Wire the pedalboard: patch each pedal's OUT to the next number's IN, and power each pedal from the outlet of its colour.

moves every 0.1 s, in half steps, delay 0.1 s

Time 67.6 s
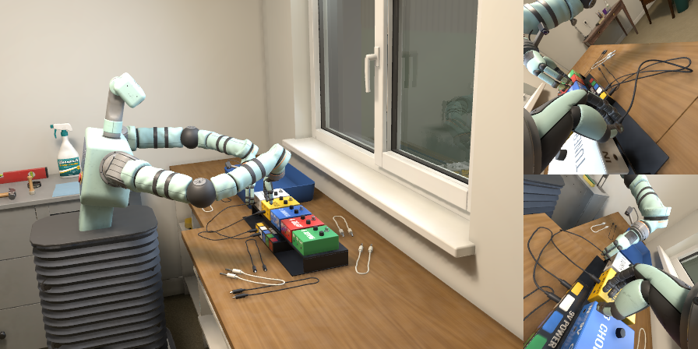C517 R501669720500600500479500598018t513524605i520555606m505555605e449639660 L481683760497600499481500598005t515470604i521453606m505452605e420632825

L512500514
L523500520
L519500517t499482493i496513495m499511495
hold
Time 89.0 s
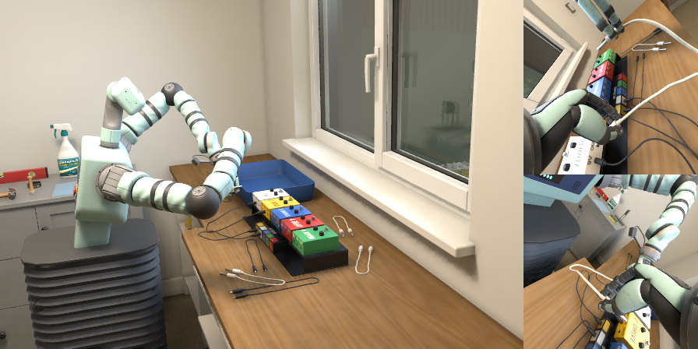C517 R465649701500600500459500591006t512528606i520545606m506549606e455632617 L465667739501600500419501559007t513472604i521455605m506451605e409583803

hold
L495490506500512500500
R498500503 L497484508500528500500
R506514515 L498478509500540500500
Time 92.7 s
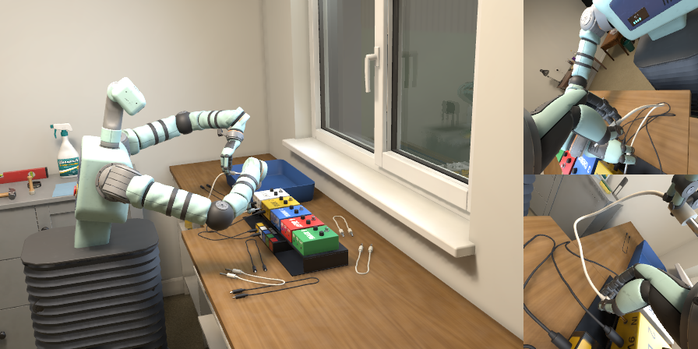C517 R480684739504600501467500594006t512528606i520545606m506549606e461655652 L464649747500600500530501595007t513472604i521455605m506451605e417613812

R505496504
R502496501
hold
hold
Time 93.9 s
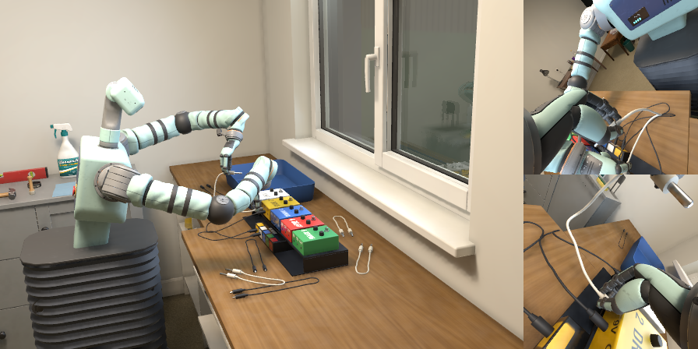C517 R489684742503600501466500594006t516529606i523546606m506549607e462653659 L464649747500600500530500595007t513472604i521455605m506451605e417613812

hold
R513500500t499526489i494486495m498486493
Rt499527488i494485494m498485492
R513500500
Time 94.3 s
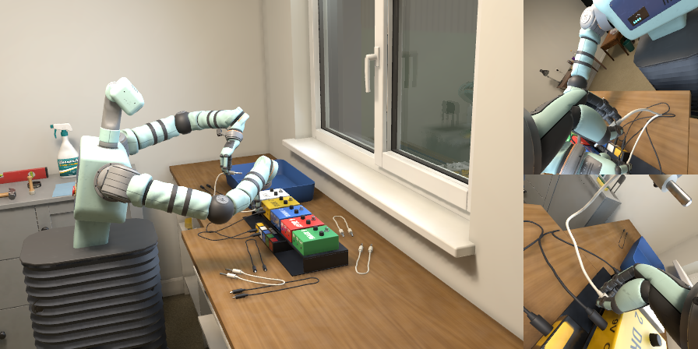C517 R489684742503600501466500594006t517530606i523548607m506550607e462653659 L463648746500600500530500595007t513472604i521455605m506451605e417614812

hold
hold
hold
R501500498
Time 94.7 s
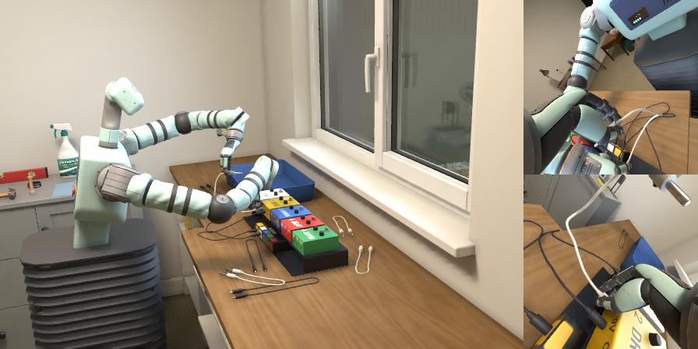C517 R489684742503600501466500594006t518530605i525547607m505550607e462653659 L464649746500600500530500595007t513472604i521455605m506451605e417614812

R491500498t497519492i494489496m500489494
R491500498t496505497i496499498m501498497
Rt496496498i498507499m501504498
R494498498t496495499i498511500m500505499
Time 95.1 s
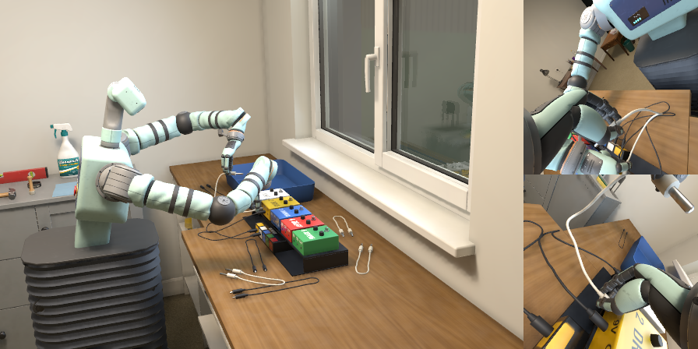C517 R488684742504600501467500594009t516528605i522548606m505551606e462653658 L464649747500600500530501595007t513472604i521455605m506451605e417614812

Rt496495500i498508499m500505500
Rt498496500m500503500
Rt499499500i499500499m500501500
R496484499t500499500 L496508499500494500500
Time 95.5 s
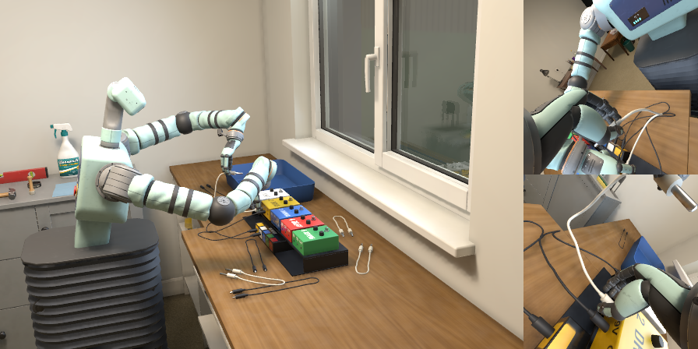C517 R488684742504600501467500594019t512523604i520556605m505555605e462653658 L464649747500600500530501595007t513472604i521455605m506451605e417613812

R492462497 L492528497500484500500
R484440495500504500500 L490552497501472498500
R474426495502510501500 L487572497501460498500
R491434505500524503500 L485580496500456500500
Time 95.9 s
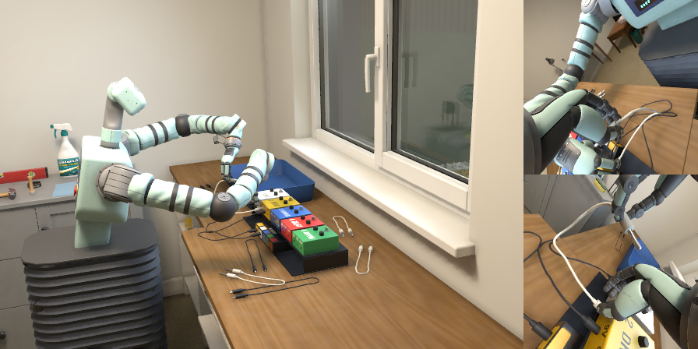C517 R486675742504600502469500595020t512523604i520555605m505555605e463650656 L463658746500600500515500599007t513472604i521455605m506451605e415617815

R530460523499542504500 L485580496498456499500
R550480531498548506500 L488568496500462497500
R543488526499538504500 L491550498501472498500e489512511
R526492515502524501500 L494530498500484500500e496506505
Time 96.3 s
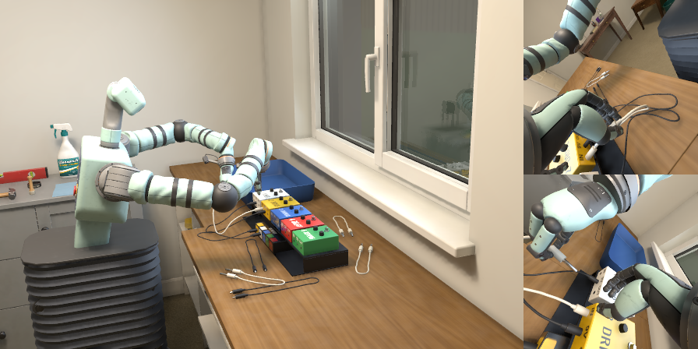C517 R492667746500600500497500600020t512523604i520555605m505555605e465643658 L460674745501600500484500599007t513472604i521455605m506451605e410624822

hold
L497498498500498500500
hold
hold
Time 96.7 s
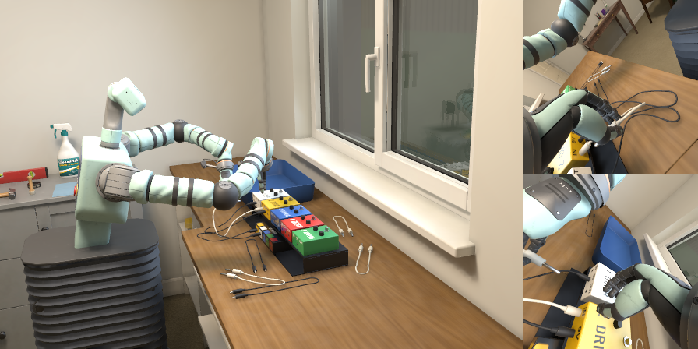C517 R494667748500600500505500600020t512523604i520555605m505555605e465642660 L460677745501600500479500598007t513472604i521455605m506451605e409624822

hold
hold
hold
R498496499
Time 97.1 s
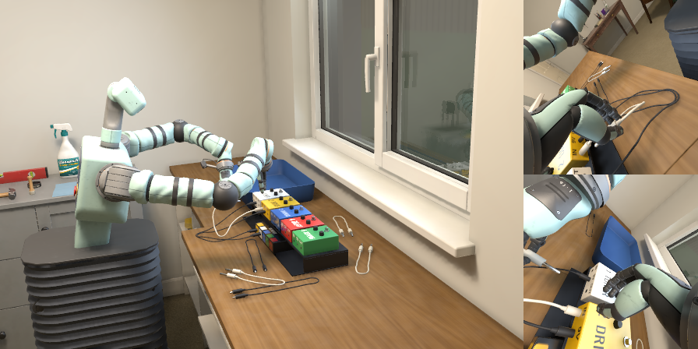C517 R494667748500600500504500600020t512523604i520555605m505555605e465642660 L460677745501600500479500598007t513472604i521455605m506451605e409624822

hold
R501498488 L508504503501496498500
R509500472500498500500 L527512508501492496500
R519500452500496500500 L541520512501490496500
R527502432500494500500 L550522513501488496500
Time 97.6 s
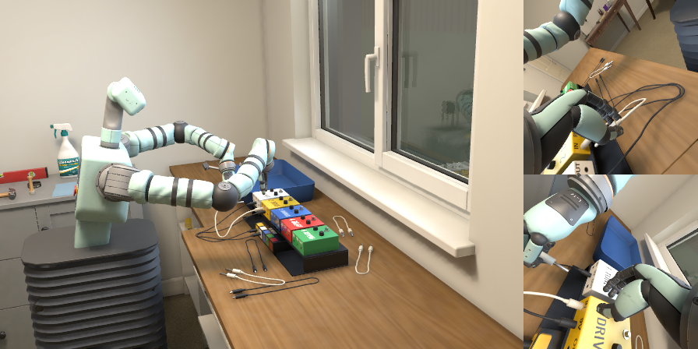C517 R496667744500600501503499600020t512523604i520555605m505555605e465642658 L464679747502600501475500597007t513472604i521455605m506451605e410625822

R531502423499492502500 L546520513501490496500
R530502425499492502500 L537516511
R524502436498494499500 L524508508
R517502452498496499500
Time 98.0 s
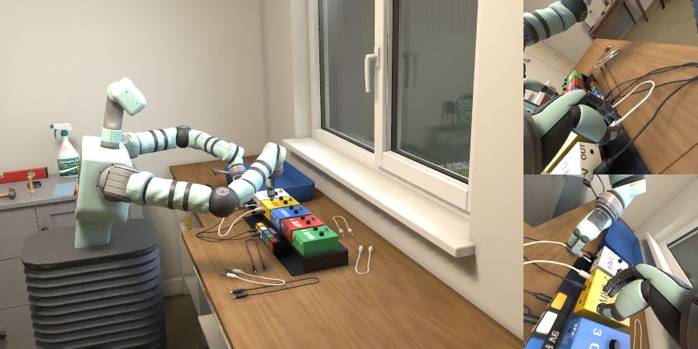C517 R504669726500600500498500600020t512523604i520555605m505555605e464643646 L474684750504600501470500595007t513472604i521455605m506451605e413630819

R509498472
hold
L497498500
hold
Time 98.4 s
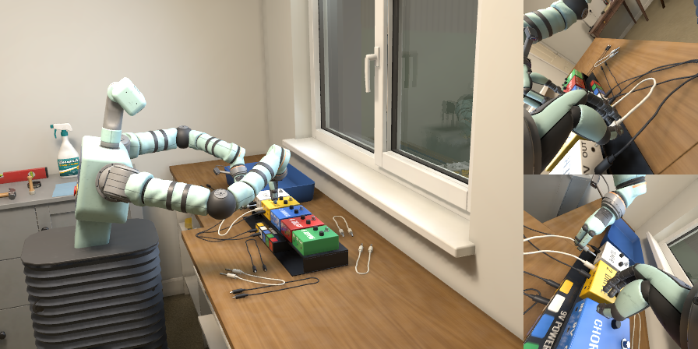C517 R505669722500600500497500600020t512523604i520555605m505555605e464643644 L475684750504600501470500595007t513472604i521455605m506451605e413630819

hold
R498496499 L503494500500504500500
L506494502499506502500
L508496503
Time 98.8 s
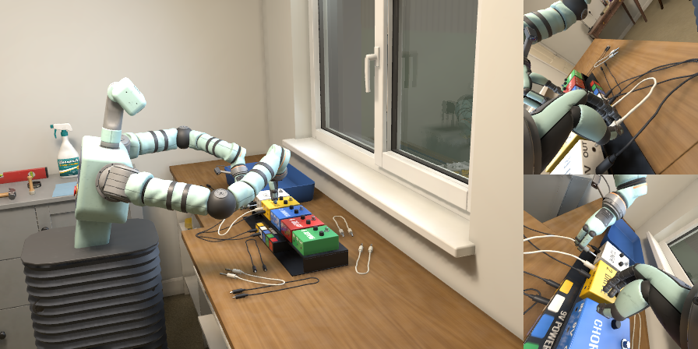C517 R505669722500600500497500600020t512523604i520555605m505555605e464643645 L475684750504600501472500596007t513472604i521455605m506451605e413630818

L509496505
L509496505
L506498502
L504496501
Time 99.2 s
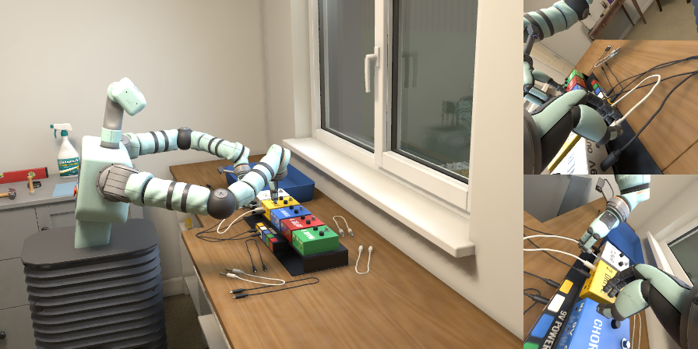C517 R505669722500600500497500600020t512523604i520555605m505555605e464643645 L478684751503600501473500596007t513472604i521455605m506451605e414631817

L500496500
hold
hold
hold
L508498503
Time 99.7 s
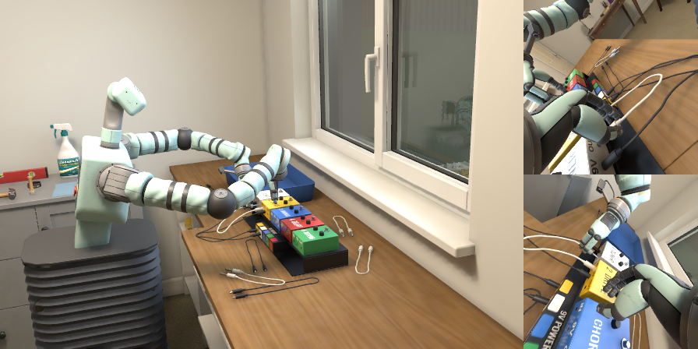C517 R505669722500600500497500600020t512523604i520555605m505555605e464643645 L478684751503600501473500596007t513472604i521455605m506451605e414631817

L518498506t502481493m499510496
L521498509
L523498510
L526498512
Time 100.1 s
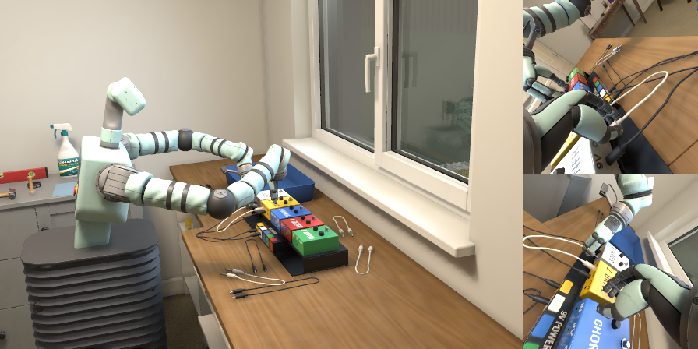C517 R505669722500600500497500600020t512523604i520555605m505555605e464643645 L481684752503600501473500596007t514472604i521455605m507451605e416632815

L529498515t500481493i496511496
L521500511
hold
L510498507
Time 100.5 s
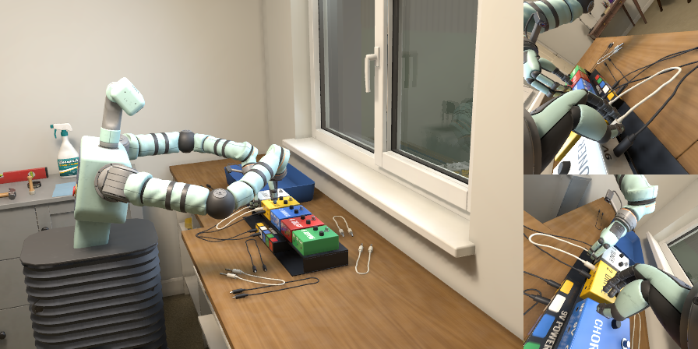C517 R505669722500600500497500600020t512523604i520555605m505555605e464643645 L485684753503600500473501596007t516471604i521452606m507450606e417633813

hold
hold
L503500502t498487496i498509497m498508496
L496500499t497497499i499500498m499501498
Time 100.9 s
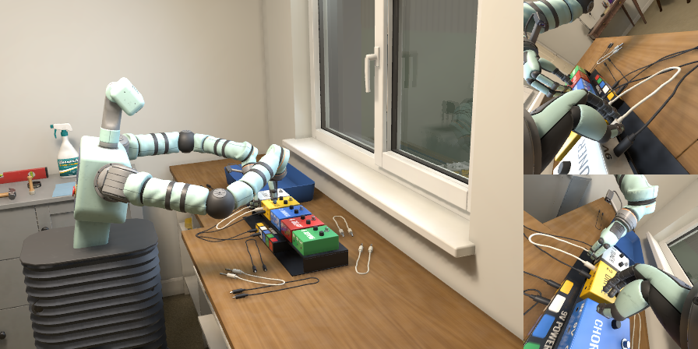C517 R505669722500600500497500600020t512523604i520555605m505555605e464643645 L485684753503600500473500596007t516471604i521452606m507450606e417633812

L496498499t497504500i500494499m500496499
L497498500t498505500i500492499m499495499
Lt498505500i500492500m499495500
Li499495500m499497500
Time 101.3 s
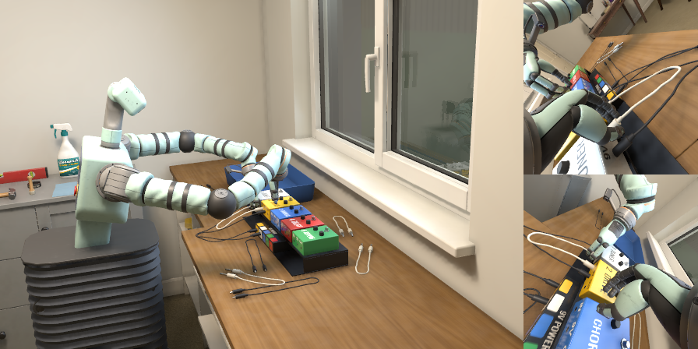C517 R506669723500600500497500600020t512523604i520555605m505555605e464643645 L485685753503600501473500596015t513475604i521447605m506447605e417633813

R496496499 Lt499501500i499499500m500499500
hold
R496498489500508500500 L496486499i500501500e504488495
R493496470500522500500 L491464498
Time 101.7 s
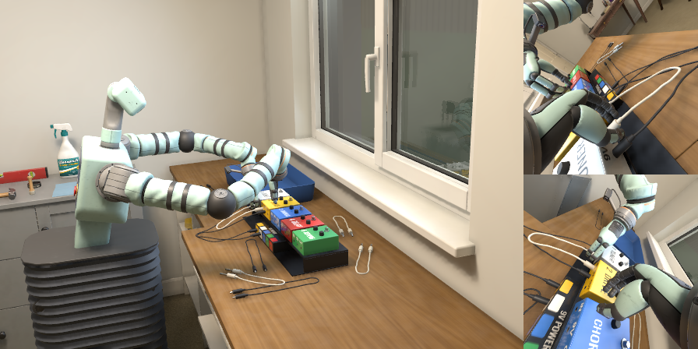C517 R505669722500600500498500600020t512523604i520555605m505555605e464643645 L484684753503600501473500596020t512477604i520445605m506445605e417633814

R487494447500538500500 L480442493
R485496428500552500500e474504416 L466428489
R482494418500560500500 L459434488500500503500
R484494417500562500500 L461452488500500507500
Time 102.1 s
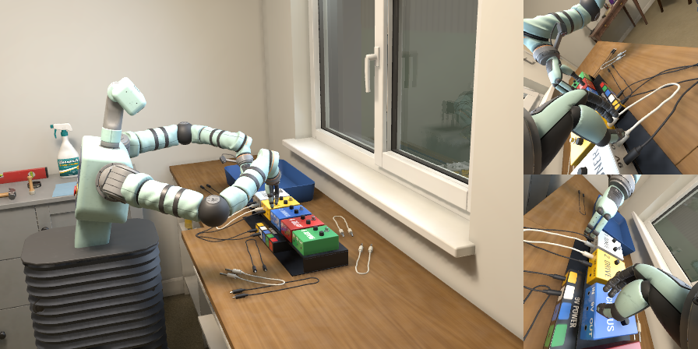C517 R503669709500600500530500595020t512523604i520555605m505555605e460643630 L479672751504600501473500596019t512477604i520445605m506445605e415625816

R484496417500562500500 L473470492500500507500
R484496417502562501500 L487486497
R484496417502564501500
R484496417499564502500
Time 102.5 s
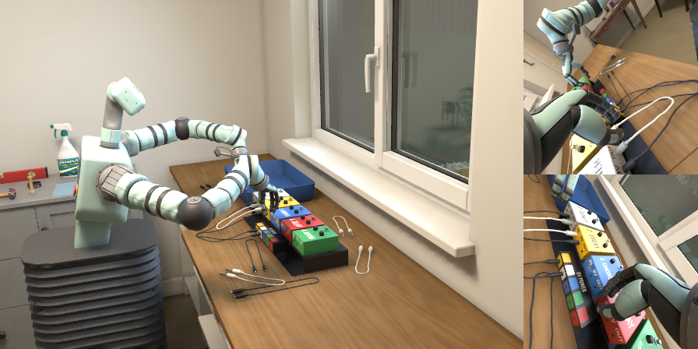C517 R500668691501600501570499571020t512523604i520555605m505555605e450637611 L475667750500600501473499596019t512477604i520445605m506445605e413620818

R485494418499562502500
R485494421499560502500
R485496431499552502500
R489496449500540500500
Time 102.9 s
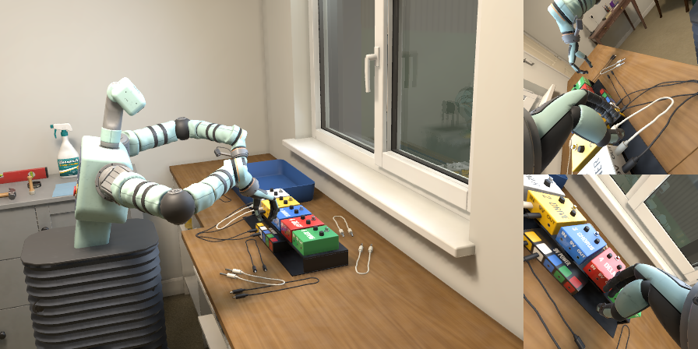C517 R497668673500600500595500532020t512523604i520555605m505555605e440628600 L475667750500600501473499596019t512477604i520445605m506445605e414621818

R493496470500526500500
R496496489
hold
hold
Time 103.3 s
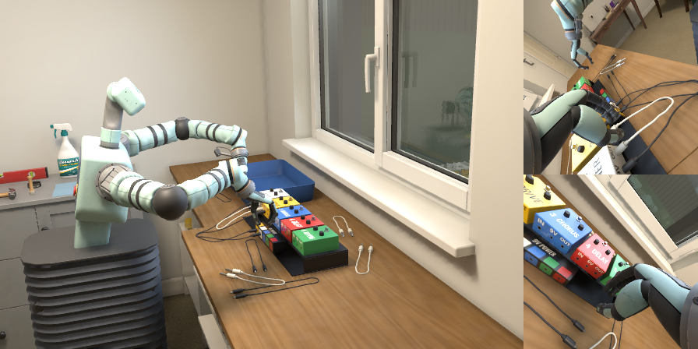C517 R496668667500600500599500517020t512523604i520555605m505555605e436623597 L475667750500600501473499596019t512477604i520445605m506445605e414621818

R497496500
R496508502
R496530505
R495552509500502500500
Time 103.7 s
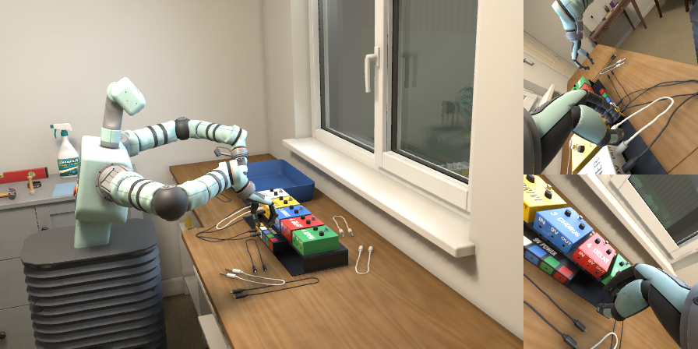C517 R496670667500600500599500517020t512523604i520555605m505555605e437624597 L475667750500600501473499596019t512477604i520445605m506445605e414621818

R496568512
R497568510498502499500
R497552508
R495530506
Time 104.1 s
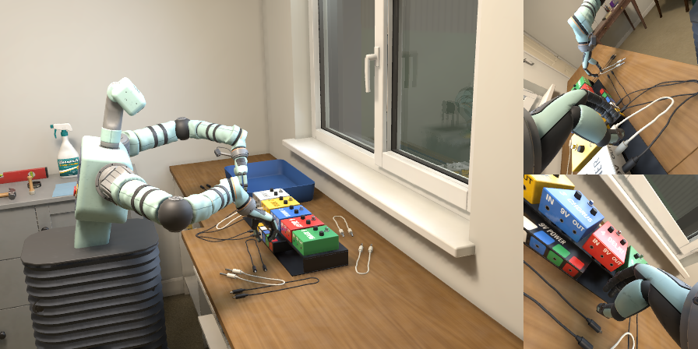C517 R496684669500600500599500515020t512523604i520555605m505555605e439632598 L475667750500600501473499596019t512477604i520445605m506445605e414621818

hold
R497500500500500500500
hold
R499496502
hold
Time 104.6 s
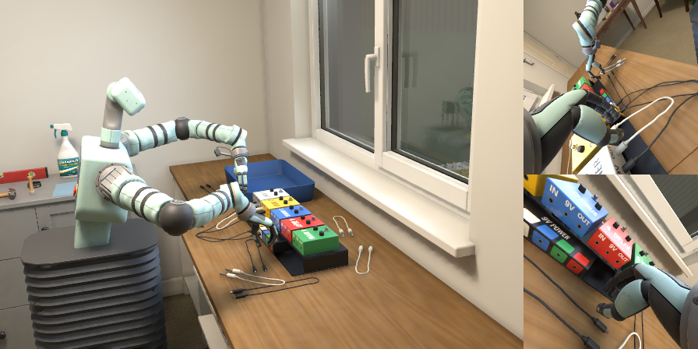C517 R496688670500600500599500515020t512523604i520555605m505555605e439635599 L475667750500600501473499596019t512477604i520445605m506445605e414621818

hold
R498494503
hold
hold
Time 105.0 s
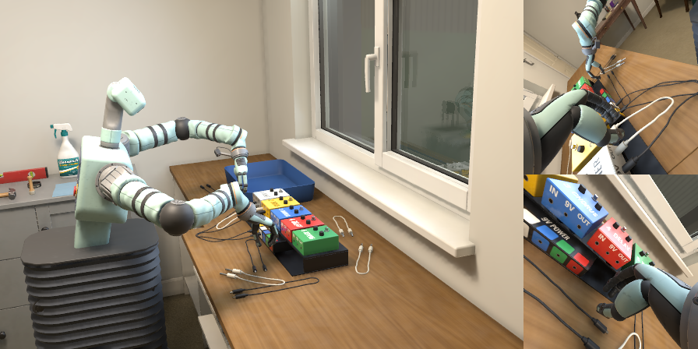C517 R496687670500600500599500515020t512523604i520555605m505555605e439635599 L475667750500600501473499596019t512477604i520445605m506445605e414621818

hold
R498510486
R498524470
R496534459
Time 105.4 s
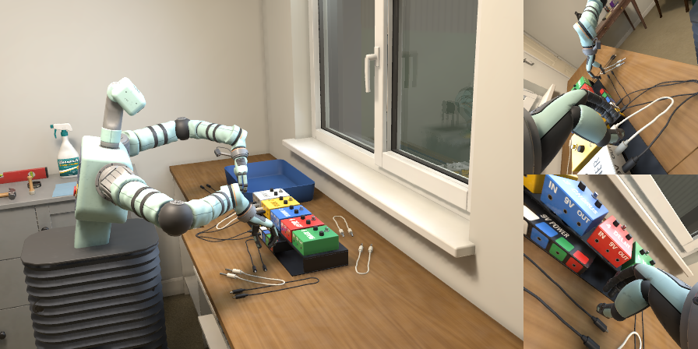C517 R496689668500600500599500515020t512523604i520555605m505555605e439635598 L475667750500600501473499596019t512477604i520445605m506445605e414621818

R496542456
R498542470
R497536488500500500500
R497528498
